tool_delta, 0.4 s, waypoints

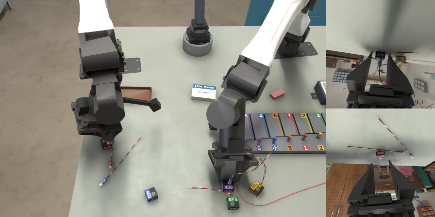R -142 638 421, -35 93 -13, 36 0 -93, 42. L 152 676 314, 1 70 -71, 100 -1 1, 42. Camera 692, 0 79 61, 100 1 0

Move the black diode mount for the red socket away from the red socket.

R502502531500500501500 L500500500500500500499
